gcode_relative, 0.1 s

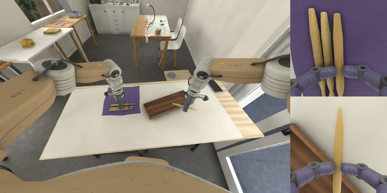R 461 -212 53, 1 0 -100, -97 24 -1, 7, tips 0 -13 129, 0 11 130. L 469 205 9, 0 0 -100, 99 16 0, 7, tips 0 13 130, 0 -10 130. Base. Camera 94 7 598, 62 6 -78, 9 -100 0

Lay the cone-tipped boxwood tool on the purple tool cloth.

T1 G91 G1 X7.8 Y-1.5 Z0.5 A0.0 B0.0 C0.0 S0.0
T2 G91 G1 X0.0 Y0.0 Z0.0 A0.0 B0.0 C0.0 S0.0
T2 M100 (index) 0.0 -1.3 1.3
